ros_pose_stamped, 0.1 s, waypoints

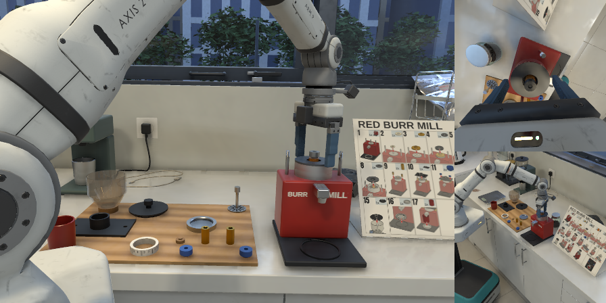R 622 282 994, 0 0 -100, 3 -100 0, 92. Base. Camera 154 -308 1158, 39 90 -21, 92 -39 2
pose: {position: {x: 0.6222, y: 0.2824, z: 0.9937}, orientation: {x: -1.000, y: -0.015, z: -0.002, w: 0.002}}
gripper: {position: 0.0922}
base: {forward: 0.0000, left: 0.0000, turn_left: 0.000}

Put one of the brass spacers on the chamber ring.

pose: {position: {x: 0.6214, y: 0.2824, z: 1.0129}, orientation: {x: -1.000, y: -0.010, z: -0.002, w: 0.000}}
base: {forward: 0.0008, left: 0.0000, turn_left: 0.001}
